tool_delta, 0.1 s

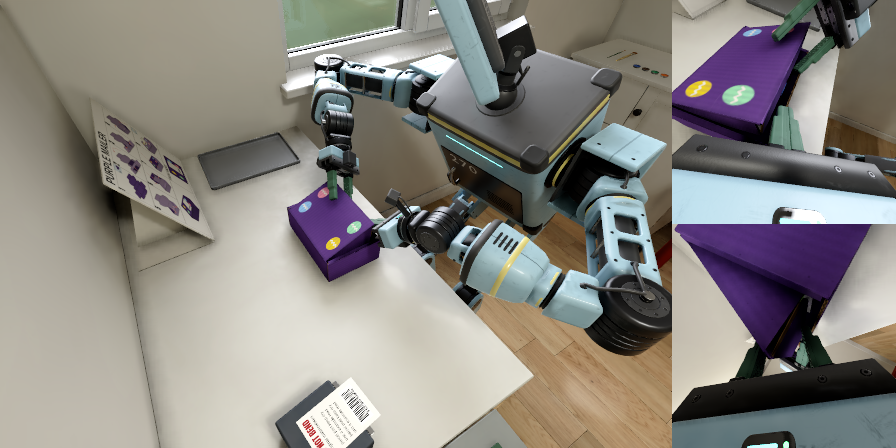R 5 588 653, 3 48 -88, 65 66 38, 48. L 77 608 579, -56 55 61, 74 1 67, 0. Base. Camera 1512, -1 72 69, 100 1 0

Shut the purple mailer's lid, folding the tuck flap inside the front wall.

R502499501497501503499 L494500504499497499501
